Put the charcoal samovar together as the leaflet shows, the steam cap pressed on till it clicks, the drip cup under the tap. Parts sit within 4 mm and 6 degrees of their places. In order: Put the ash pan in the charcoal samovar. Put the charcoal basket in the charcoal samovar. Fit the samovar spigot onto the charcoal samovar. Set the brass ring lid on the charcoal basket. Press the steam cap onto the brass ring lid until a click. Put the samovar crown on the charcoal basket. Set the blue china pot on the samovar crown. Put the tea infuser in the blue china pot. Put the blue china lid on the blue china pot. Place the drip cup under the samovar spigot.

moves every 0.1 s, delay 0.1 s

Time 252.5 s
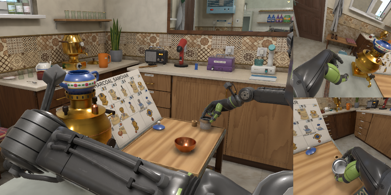C517 R573614546438576482472499596037t515511625i515583625m506544574r490540565l478539559e669570483 L450561371518557580597500477025t515480624i515426625m507456574r490460566l478461559e534546295

Rt501511499i501488499m500500497r500500497l501500497
Rt501513499i501487499m500500497r500500497l500500498
Rt501515498i501486498m500500497l500500498
Rt500516498i501485498m500500497r500500497l500501498
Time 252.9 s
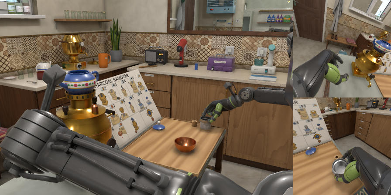C517 R573614546438576482472499596036t515511624i515581625m506544570r490540561l479539555e669570483 L450561371518557580597500477025t515480624i515426625m507456574r490460566l478461559e534546295

R500499500t500518498i501483498m500500497l501501498
R500488500
R498474499t501517498m500500497r500501498l500501498
R490465492500499500500e503492507
R480462484500497500500m500500497r500501498l500501498e497496509
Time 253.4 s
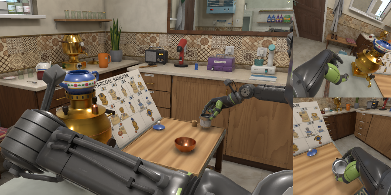C517 R573608546438576482472499596036t515512624i515581625m506544566r490540559l479540553e669569483 L450561371518557580597500477025t515480624i515426625m507456574r490460566l478461559e534546295

R471463479500497500500e490502510
R467466476499497500500
R466467474499497500500m500501499r499502499
R466468474500497500500
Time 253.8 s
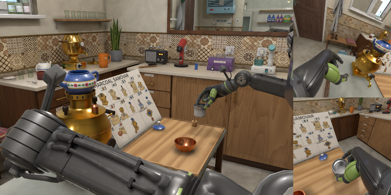C517 R560591536439576479468500595036t515512624i515581625m506544563r490541557l479541551e664570489 L450561371518557580597500477025t515480624i515426625m507456574r490460566l478461559e534546295

R466469474500497501500
R466468474500497501500
R466468474500497500500
R466467475500497500500
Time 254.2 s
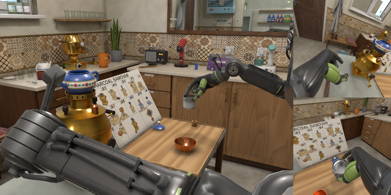C517 R547578526439576477464500593036t515512624i515581625m506545563r490542556l478542551e655571495 L450561371518557580597500477025t515480624i515426625m507456574r490460566l478461559e534546295

R466467474500497500500
R467468474500497500500
R467468474
R467468474500497500500
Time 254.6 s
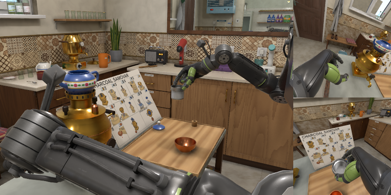C517 R532564514441576475461500592036t515512624i515581625m506545563r490543556l478542551e638568506 L450561371518557580597500477025t515480624i515426625m507456574r490460566l478461559e534546295

R466468474499497501500
R466469474499497501500
R465469473500497500500
R465471472500497500500
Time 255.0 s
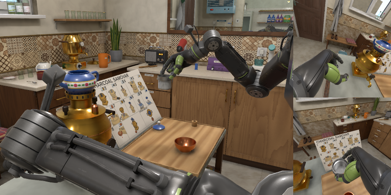C517 R516549502442576472457500590036t515512624i515581625m506545563r490543556l478542551e608562511 L450561371518557580597500477025t515480624i515426625m507456574r490460566l478461559e534546295

R464473471500497501500
R463475471499497501500
R462477471499497501500
R462478470500497500500
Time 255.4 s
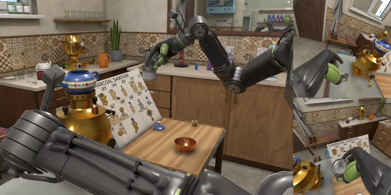C517 R500537489443576469453500588036t515512624i515581625m506545563r490543556l478542551e584556505 L450561371518557580597500477025t515480624i515426625m507456574r490460566l478461559e534546295

R462479471500497500500
R463479471500498501500
R463479471500498501500
R463478471500497501500
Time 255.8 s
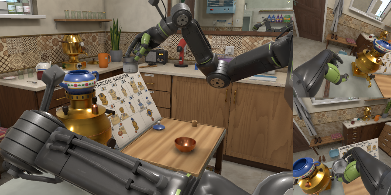C517 R485529478444576468450500586036t515512624i515581625m506545563r490543556l478542551e570550498 L450561371518557580597500477025t515480624i515426625m507456574r490460566l478461559e534546295

R462478471500497501500
R462479471500497501500e471467476
R463479471500497501500e475460480
R463480472499498501500e478461477
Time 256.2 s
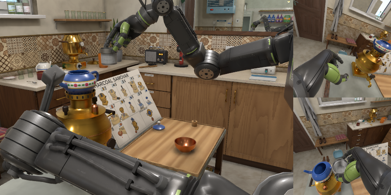C517 R468519464446577466446500584036t515512624i515581625m506545563r490543556l478542551e556538487 L450561370518557580597500477025t515480624i515426625m507456574r490460566l478461559e534546295

R463483473499498501500
R465490474499497501500
R476505481500497501500
R488519491500498501500
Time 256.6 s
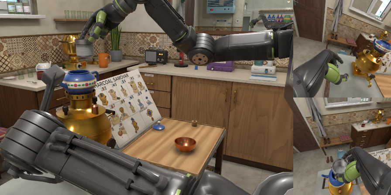C517 R452512452447576463443500582036t515512624i515581625m506545563r490543556l478542551e548523475 L450561370518557580597500477025t515480624i515426625m507456574r490460566l478461559e534545295

R497521499
R501515502
R502508501
R502503500500499500500
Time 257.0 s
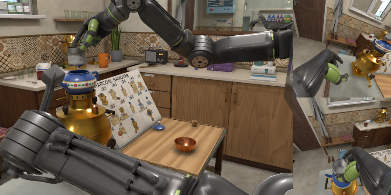C517 R448519449447576462441500581036t515512624i515581625m506545563r490543556l478542551e548527473 L450561371519557580597500477025t515480624i515426625m507456574r490460566l478461559e534545295

hold
hold
hold
hold
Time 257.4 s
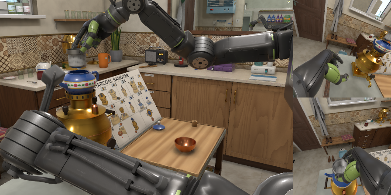C517 R448519449448576462441500580036t515512624i515581625m506545563r490543556l478542551e548527473 L450561370518557580597500477025t515480624i515426625m507456574r490460566l478461559e534545295

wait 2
R503501501
hold
Rt500517498i502483498
R502500501
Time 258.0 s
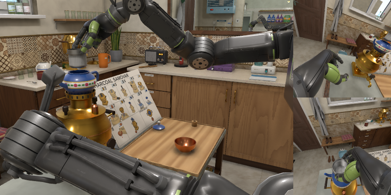C517 R448520449448576462441500580036t515512624i515581625m506545563r490543556l478542551e548527474 L450561370519557580597500477025t515480624i515426625m507456574r490460566l478461559e534545295

hold
R502501501
R502505501
R503510501501500501500
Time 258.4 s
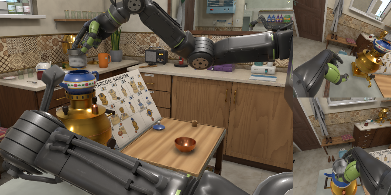C517 R448520449448576462441500580036t514512624i515581625m506545563r490543556l478542551e548527474 L450561370519557580597500477025t515480624i515426625m507456574r490460566l478461559e534545295

R503511501
R502511501
R501513501
R502517500
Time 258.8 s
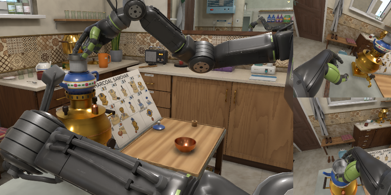C517 R448524449447576462441498580036t514512624i515581625m506545563r490543556l478542551e549531474 L450561371519557580597500477025t515480624i515426625m507456574r490460566l478461559e534545295

R502519500
R502519501
R502516501e502506502
R502511501e501502502
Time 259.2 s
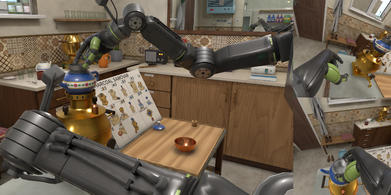C517 R448533449447576462441499580036t514512624i515581625m506545563r490543556l478542551e551537475 L450561371519557580597500477025t515480624i515426625m507456574r490460566l478461559e534546295

R502505501
Rt502517498
hold
hold
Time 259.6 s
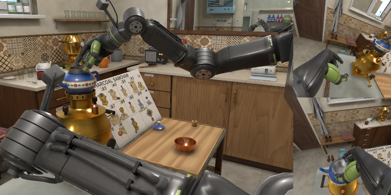C517 R449534449447576462440499580036t515512624i515581625m506545563r490543556l478542551e551537476 L450561370519557580597500477025t515480624i515426625m507456574r490460566l478461559e534546295

hold
Rt500509499i500491499
Rt499500500i500500501
Rt500498500i500502500
Rt500496500i500504500
Rt500490500i500510500m500499503r500499502l500499502
Rt500488500i500513500m500499507r501497503l500499504
Rt501493500i500508500m500498507r500498506l500499503
Rm500500506r500499504l501499505
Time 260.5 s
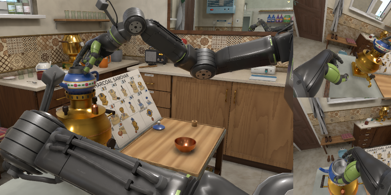C517 R448534449447576462441499580052t514501624i515592626m506544566r490541558l478541553e551537476 L450561370519557580597500477025t515480624i515426625m507456574r490460566l478461559e534546295

Rm500500505
Rr500500502l501499504
Rr500500502l500500502
Rr500500502
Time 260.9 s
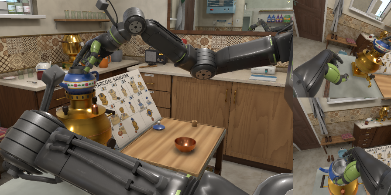C517 R449534449447576462440499580055t515499624i515595626m506543574r490540564l479539559e551537476 L450561371519557580597500477025t515480624i515426625m507456574r490460566l478461559e534546295

R503498502r500500502l500500501
R506493504r500500502
R509489506
R510488507
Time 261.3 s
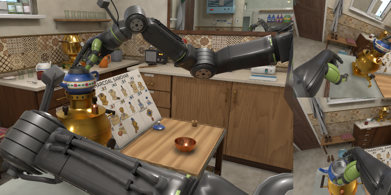C517 R450532450447576462441499580055t515499624i515595626m506543574r490540566l478539560e551537476 L450561370519557580597500477025t515480624i515426625m507456574r490460566l478461559e534546295

R514497513
R521511524501501500500
R527524534
R529529538500501500500
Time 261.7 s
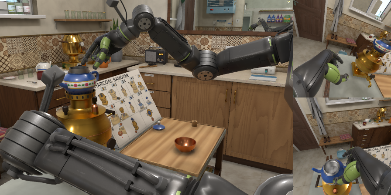C517 R458534459447576464441498581055t515499624i515595626m506543574r490540566l478539560e557542485 L450561370519557580597500477025t515480624i515426625m507456574r490460566l478461559e534546295

R529530538e530522529
R528530537499501500500e532519528
R529531537
R529531537500501499500
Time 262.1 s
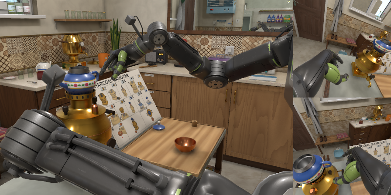C517 R468546474446576464443498582055t515499624i515595626m506543574r490540566l478539560e568550495 L450561371518557580597500477025t515480624i515426625m507456574r490460566l478461559e534545295

R529530537
R529531537500501500500
R529531537
R529531538500501500500e540506518
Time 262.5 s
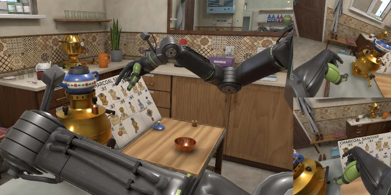C517 R481561492446576464444499583055t515499624i515595626m506543574r490540566l478539560e589559506 L450561371519557580597500477025t515480624i515426625m507456574r490460566l478461559e534546295

R528530537500502500500e540502517
R529531537500502500500
R529530537500502500500
R529531537500503500500
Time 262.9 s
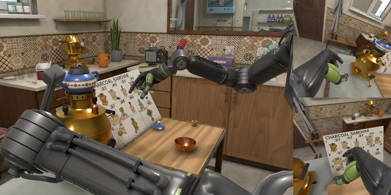C517 R491572505446576465445499584055t515499624i515595626m506543574r490540566l478539560e603560511 L450561371518557580597500477025t515480624i515426625m507456574r490460566l478461559e534546295

R528531537500503500500
R528531537500503500500
R529530537500503500500
R529530536500503500500e526491507
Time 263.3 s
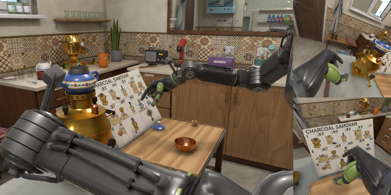C517 R503585522444576468449499586055t515499624i515595626m506543574r490540566l478539560e618560514 L450561371518557580597500477025t515480624i515426625m507456574r490460566l478461559e534546295

R529530536500503500500
R529530536500503500500
R528530536500503500500
R528530535501503499500
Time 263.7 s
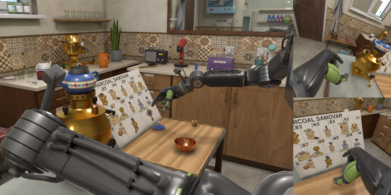C517 R516600540443576470453500588055t515499624i515595626m506543574r490540566l478539560e630556517 L450561371518557580597500477025t515480624i515426625m507456574r490460566l478461559e534546295

R524526530501503499500
R518519522500502500500
R511511513
R505505505500501500500
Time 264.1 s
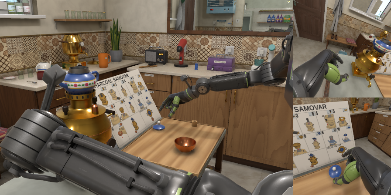C517 R524608550442577472456500590055t515499624i515595626m506543574r490540566l478539560e633554518 L450561371518557580597500477025t515480624i515426625m507456574r490460566l478461559e534546295

hold
R500500499
hold
hold
hold
